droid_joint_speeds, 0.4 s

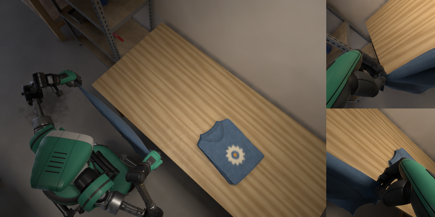R joints 93 72 -17 125 89 -114 43, 429 -299 1031, 0 0 -100, 100 0 0, 0, tips 16 45 122, 20 59 126, 3 58 126, -12 51 121, -28 53 109. L joints 116 70 -36 118 91 -116 44, 434 290 1071, 0 -1 -100, -100 -1 0, 0, tips 16 -49 121, 22 -61 126, 4 -56 124, -13 -53 121, -28 -55 109. Torso joints 87. Base. Camera 418 -383 2077, 23 21 -95, 67 -74 0

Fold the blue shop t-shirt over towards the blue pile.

[-0.01, 0.00, 0.00, 0.00, 0.00, 0.00, 0.00, 0.99, 0.000, 0.000, 0.000, 0.000, 0.000, 0.000, 0.000, 0.000, 0.000, 0.000, 0.000, 0.000, 0.000, 0.000, 0.000, 0.01, 0.01, -0.03, 0.00, 0.00, 0.02, 0.00, 1.00, 0.000, 0.000, 0.000, 0.000, 0.000, 0.000, 0.000, 0.000, 0.000, 0.000, 0.000, 0.000, 0.000, 0.000, 0.000, 0.001, 0.000, 0.000, 0.000]
